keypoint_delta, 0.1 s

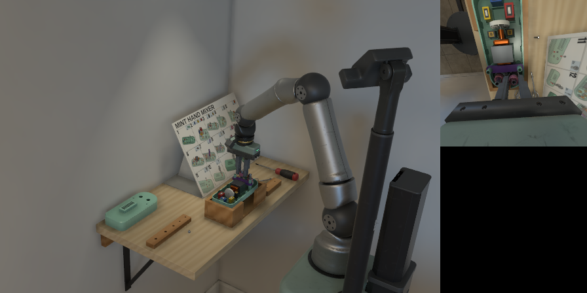R 118 961 1735, 0 100 1, -83 0 55, 20. Base. Camera 1080, 2 44 90, 100 -4 0

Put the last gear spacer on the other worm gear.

R500510500484500511516500489 B500500500
